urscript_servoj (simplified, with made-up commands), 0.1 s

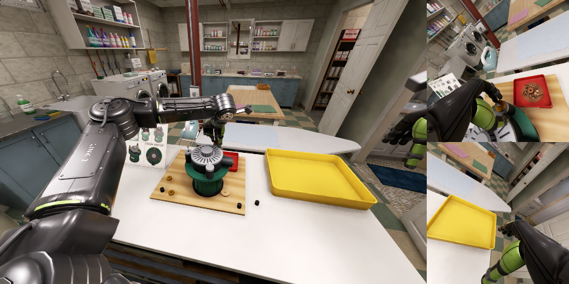R joints 119 43 -94 84 -96 81 -138, 578 -239 1209, -1 0 -100, 100 -4 -1, 96, tips 15 -12 123, 21 106 124, 4 106 125, -13 107 122, -28 104 102. L joints 110 41 -105 89 69 -91 93, 579 277 1079, -1 0 -100, -68 -73 1, 36, tips 18 -20 125, 23 -70 125, 7 -71 125, -10 -40 66, -21 -39 60. Torso joints 434. Base. Camera 102 42 1424, 74 39 -55, 47 -88 0
right: servoj([2.0695, 0.7581, -1.6321, 1.4575, -1.6741, 1.4169, -2.4008])
right: rq_move(0)
right: set_thumb([0.015, -0.012, 0.123])
right: set_index([0.021, 0.106, 0.124])
right: set_middle([0.004, 0.106, 0.125])
right: set_ring([-0.013, 0.107, 0.122])
right: set_little([-0.028, 0.104, 0.102])
left: servoj([1.9256, 0.7087, -1.8296, 1.5603, 1.1976, -1.5928, 1.6304])
left: rq_move(159)
left: set_thumb([0.018, -0.020, 0.125])
left: set_index([0.023, -0.070, 0.125])
left: set_middle([0.007, -0.071, 0.125])
left: set_ring([-0.010, -0.040, 0.066])
left: set_little([-0.021, -0.039, 0.060])
set_torso([0.434])
set_base([0.000, 0.000, 0.0000])

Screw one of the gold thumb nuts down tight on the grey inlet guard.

right: servoj([2.0697, 0.7596, -1.6321, 1.4602, -1.6745, 1.4166, -2.3995])
left: servoj([1.9135, 0.5420, -1.8748, 1.3503, 1.2914, -1.8159, 1.9767])
left: rq_move(164)
left: set_thumb([0.017, -0.021, 0.125])
left: set_index([0.023, -0.071, 0.125])
left: set_middle([0.006, -0.071, 0.125])
left: set_ring([-0.010, -0.040, 0.065])
set_base([0.000, 0.000, -0.0002])
